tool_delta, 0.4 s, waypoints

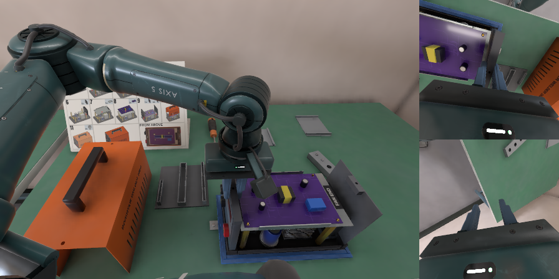R 476 228 55, 13 91 39, 6 -40 91, 43. L 47 346 233, -1 100 1, -100 -1 -5, 14. Base. Head 17 41. Camera 1297, 0 66 75, 100 0 0

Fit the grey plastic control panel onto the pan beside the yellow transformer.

R500500500 L497500502500501499487
